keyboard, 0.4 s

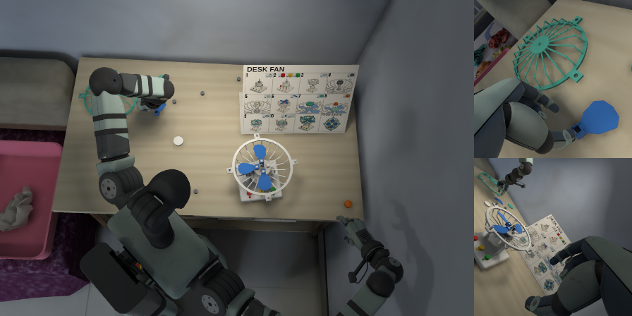R 384 1269 278, -16 92 35, -37 -39 85, 35, tips 12 7 104, 13 72 105, 6 37 62, -9 34 55. L -251 1512 803, 25 95 18, 97 -23 -12, 18, tips 12 -18 105, 13 -61 105, 6 -37 62, -8 -34 55. Base. Camera 1580, 5 93 37, 100 -5 0

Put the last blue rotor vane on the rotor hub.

L> d4 f21 s3 x1
